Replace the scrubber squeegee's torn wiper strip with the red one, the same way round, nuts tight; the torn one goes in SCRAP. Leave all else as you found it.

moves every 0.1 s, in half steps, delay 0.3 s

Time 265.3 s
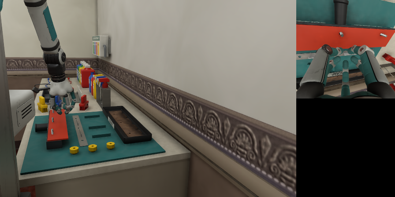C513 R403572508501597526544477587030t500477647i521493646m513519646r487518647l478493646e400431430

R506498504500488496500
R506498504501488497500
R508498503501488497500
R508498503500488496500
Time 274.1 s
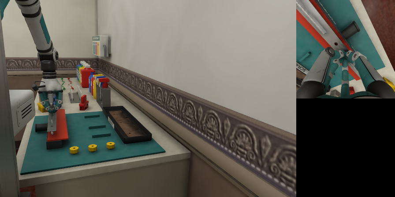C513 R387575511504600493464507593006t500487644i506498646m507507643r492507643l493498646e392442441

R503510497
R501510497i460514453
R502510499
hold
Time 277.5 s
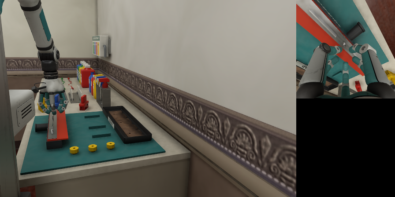C513 R396572503502599511478490597041t500472647i527492646m517523646r483523646l473491646e397431430

R593496408509540505500
R592500410498540505500
R590502413493540505500
R584510418490538506500
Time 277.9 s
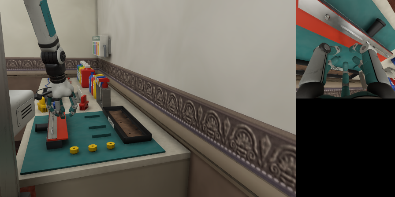C513 R415570484504596527507473596041t500472647i527491646m517523646r483523646l473491646e404423415

R576518425486534508500
R569526434481530507500
R565532440480528508500
R561536446478526511500
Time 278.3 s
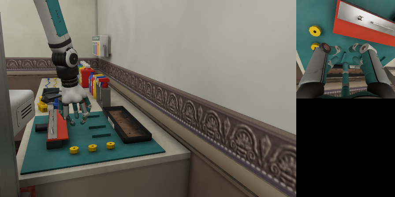C513 R431572469506598521531478593041t500472647i527491646m517523646r483523646l473491646e409421410

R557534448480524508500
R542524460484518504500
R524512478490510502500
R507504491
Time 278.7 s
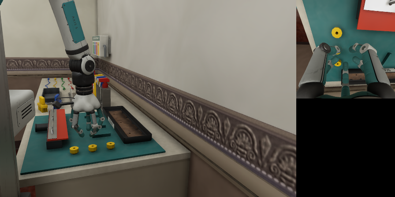C513 R445580454501600504552496585041t500472647i527491646m517523646r483523646l473491646e422425414

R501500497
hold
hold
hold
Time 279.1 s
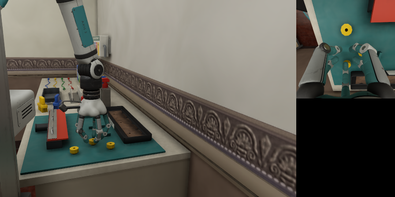C513 R449581451500600500556500583041t500472647i527491646m517523646r483523646l473491646e424427415

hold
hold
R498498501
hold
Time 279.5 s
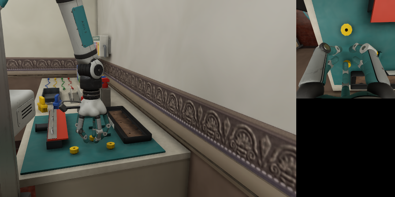C513 R449581451500600500556500583041t500472647i527491646m517523646r483523646l473491646e424427415

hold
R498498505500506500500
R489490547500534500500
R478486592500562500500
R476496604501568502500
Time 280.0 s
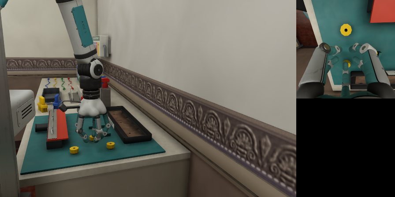C513 R448581452500600500556500583041t500472647i527491646m517523646r483523646l473491646e424427416

R480508587501558502500
R488510552502536499500
R494504522502518499500
R497500503
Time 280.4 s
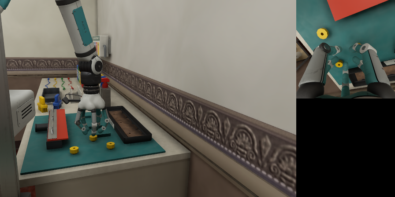C513 R445580467500600500581500558041t500472647i527491646m517523646r483523646l473491646e421429422

R500498500
hold
hold
R501514497
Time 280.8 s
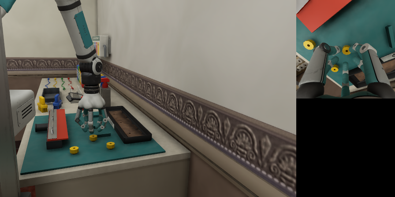C513 R443581475500600500590500543041t500472647i527491646m517523646r483523646l473491646e421432426

R501530497
R501534497
R499530498
R499526498
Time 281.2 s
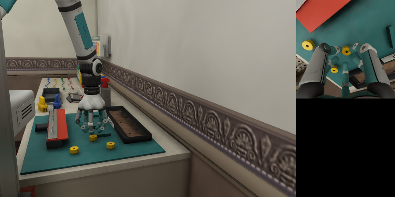C513 R443585475500600500590500543041t500472647i527491646m517523646r483523646l473491646e422434428

R499522496
R500512496
R501504497
hold
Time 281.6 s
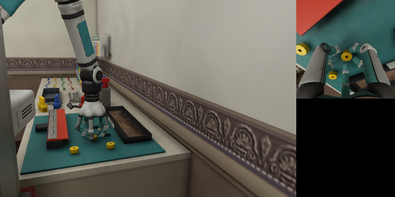C513 R443591475500600500590500543041t500472647i527491646m517523646r483523646l473491646e424438432

Rt500502500i499500500m499499500r501499500l501501500
Rt500505500i496501500m497497500r503497500l504502500
R499498498t500505500
Rt500505500i496502500m497496500r503496500l504501500
Rt500505500i496502500m497496500r503496500l505501500
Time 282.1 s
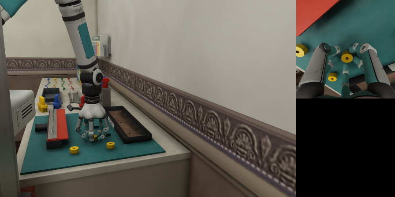C513 R443591475500600500590500543041t500472647i527491646m517523646r483523646l473491646e424438432

Rt500505500i496502500m497496500r502496500l505501500
Rt500500499i495501500m501500500r503496500l505502500
Ri500499500m501500500r500500499l505502500
Rt500500499i500500499r500500499l503501500
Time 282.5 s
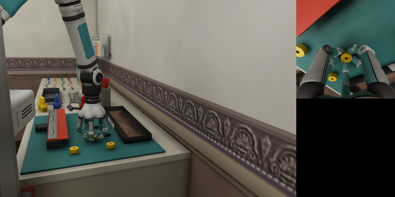C513 R443591475500600500590500543029t500478647i522493647m513519647r487519647l479493647e424438432

Rt500512496i486505493m491487493r508488493l512504493
Rt500521490i473509484m483477484r516478484l524508483
Ri473509483m483477483r516478484l524508482
Rm485477484l523508484
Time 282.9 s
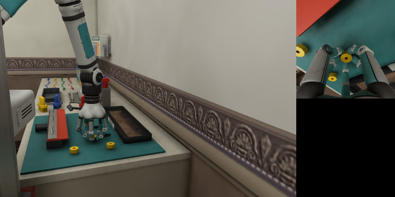C513 R443591475500600500590500543030t500478646i522493647m514519647r487518646l482494647e424438432

Ri474507484l522508485
hold
hold
R499458498
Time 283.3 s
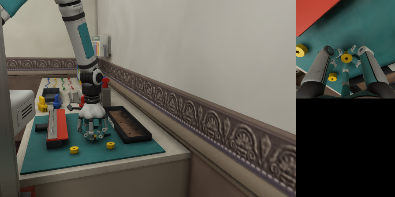C513 R443591475500600500590500543025t500481646i521494646m512518646r488516646l484494646e424438432

R497422499502494499500
R486420503507472497500t500519488i472508482m485475482r517478483l523509484
R476442510511448496500t500522486i469509478m483473479r518476480l526511481
R466460513513426490500t500524484i466510475m481470476r520474477l528512478
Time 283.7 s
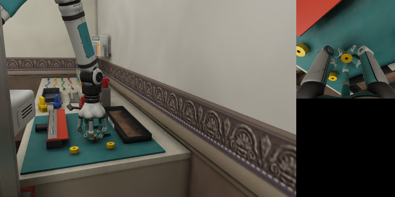C513 R443586475500600500590500543025t500481646i521494646m512518646r488516646l484494646e421433427

R462470517516412487500t500525484i465510474m480469474r521472476l529512477
R458476519518408485500
R460478518516408481500l529511477
R459480516513406478500
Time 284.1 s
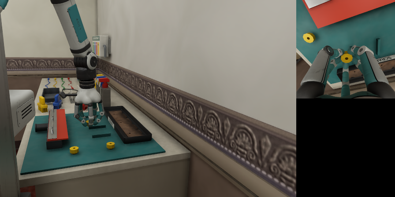C513 R438575477503599510564490576025t500481646i521494646m512518646r488516646l484495645e414426419

R457482517508406477500
R458486519506408476500
R461490520503408475500
R461494520501408476500
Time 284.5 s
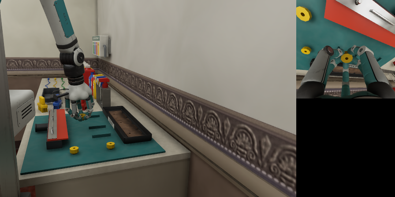C513 R430571481506597522508477597024t500481646i521494646m512518646r489516646l484495645e410423416

R458498519499408477500
R458498519499408475500m481469474l528512478
R458498519497408475500
R459500521495406476500
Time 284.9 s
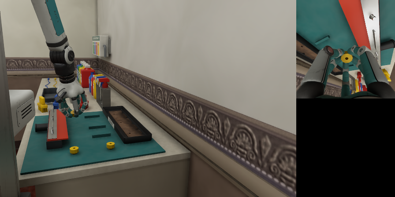C513 R420569487506595529435481573024t500481646i521494646m512518646r489516646l484495645e405423415

R459502521494406474500
R461502520490408476500
R459504521487408477500
R459506521484408481500
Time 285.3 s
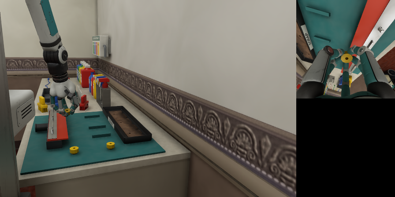C513 R411569491503596529401499515024t500481646i521494646m513518646r489516646l484495645e402424418

R461508520483408483500
R461510522480408486500
R461510522479408489500
R463510521478412494500t500525483i464510473m481468473l527512479
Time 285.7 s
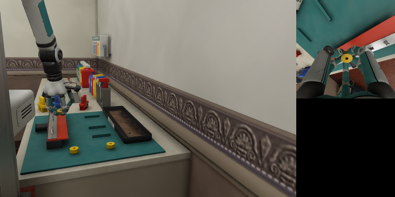C513 R402570496501598521415512449024t500481646i521494646m513518646r489516646l484495645e399427424

R466508518480420497500
R478504511487446499500
R491502504494474500500
hold
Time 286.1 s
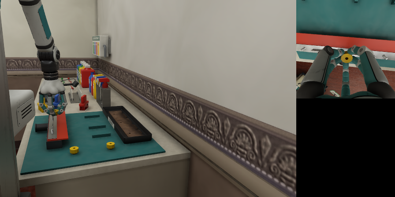C513 R393573500500600505465505406024t500481646i520494646m513518646r489516646l484495645e396433432

R501498497501498502500
hold
R502498499
Rl527511480
